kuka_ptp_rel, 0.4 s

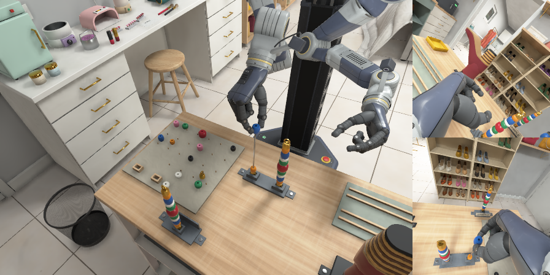R joints -49 45 24 88 -32 -88 46, 561 42 209, 15 34 -93, 91 -42 0, 7, tips 15 30 124, 15 60 126, 7 45 65, -10 42 58, -21 41 52. L joints 90 -35 -42 118 57 -54 0, 473 235 174, 78 -60 -18, -61 -79 0, 21, tips 16 -21 125, 15 -72 125, 7 -44 74, -10 -40 66, -22 -39 60. Torso joints 555. Base. Camera 992 237 652, -55 -45 -71, -55 83 -9

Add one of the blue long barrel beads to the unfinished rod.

R: PTP_REL {A1 -0.13, A2 -1.44, A3 0.23, A4 -0.11, A5 0.46, A6 1.32, A7 0.65}
R: GRIP(0.0)
L: GRIP(21.5)
